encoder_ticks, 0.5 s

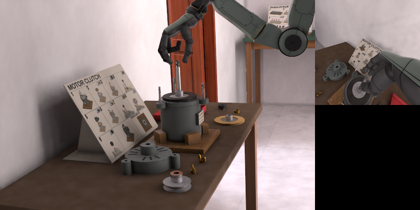R joints -29 10 120 17 -93 6, 476 326 307, -18 22 -96, 82 57 -2, 33, tips 19 30 148, 31 83 150, 8 82 149, -13 49 80. Torso joints 758. Camera -480 1599 539, 62 -75 -24, -78 -63 -7
1722,2158,3408,2239,986,2120,33,19,30,148,31,83,150,8,82,149,-13,49,80,758

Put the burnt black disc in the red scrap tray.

1723,2092,3292,2245,1162,2066,34,19,30,148,31,83,150,8,82,149,-13,49,80,758
